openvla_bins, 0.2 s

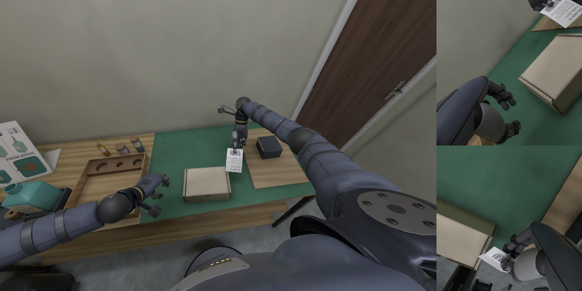R 81 28 714, -13 95 -27, 6 28 96, 0, tips 15 39 124, 24 51 124, 6 50 124, -10 43 56, -22 42 51. L -228 183 602, 4 52 85, -24 84 -50, 25, tips 15 -26 124, 24 -67 125, 6 -67 125, -10 -40 66, -21 -39 60. Base. Camera 726, 0 -65 -76

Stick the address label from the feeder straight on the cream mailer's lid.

119 136 123 129 146 149 1 128 128 128 128 128 128 128 128 128 128 128 128 128 128 128 128 128 128 128 128 128 69 128 128 128 128 128 128 128 128 128 128 128 128 128 128 128 128 128 128
